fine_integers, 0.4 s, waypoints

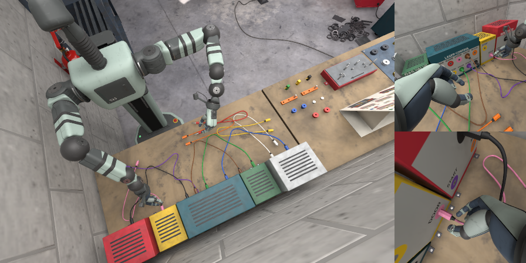R 630 -63 75, 56 58 -59, -1 -71 -70, 13, tips 13 22 104, 13 58 105, 5 37 62, -8 34 55. L 414 292 252, -5 -59 -81, -100 9 -1, 12, tips 12 -22 104, 13 -57 105, 6 -36 62, -8 -34 55. Base. Camera 731 197 1092, -35 8 -93, 41 91 -8
62967,-6319,7531,-22817,2893,-6901,1317,1273,2162,10444,1250,5799,10504,542,3679,6164,-811,3388,5537,41360,29185,25163,17669,-19352,5836,1225,1215,-2179,10438,1275,-5686,10527,560,-3643,6182,-816,-3381,5514,0,0,0

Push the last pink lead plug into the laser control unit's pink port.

59467,-9324,14664,-23201,428,-4945,1216,1257,2190,10440,1253,5641,10510,556,3699,6216,-813,3388,5548,41495,29153,25136,17670,-19345,5819,1239,1203,-2151,10440,1264,-5661,10525,557,-3651,6200,-837,-3427,5468,0,0,0
